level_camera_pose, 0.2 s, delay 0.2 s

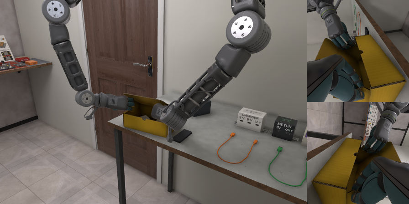R 59 444 933, 42 45 79, -85 -10 51, 3, tips 15 34 124, 21 52 125, 5 53 125, -13 55 122. L -118 441 1027, 39 45 80, -92 12 38, 4, tips 14 -36 125, 21 -55 125, 4 -55 125, -13 -55 121. Base. Camera 539, 0 37 93, 100 0 0
R515611483542545579415490551003t500500500i500500500m500500500r500500500 L471610507539545580408512538004t500500500i500500500m500500500r500500500 B500500500

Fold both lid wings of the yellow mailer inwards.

R515608481541547578413494549031t500489500i500517500m500516500r500515500 L469607505539548578409507541033t501514499i500485500m500486501r500486500
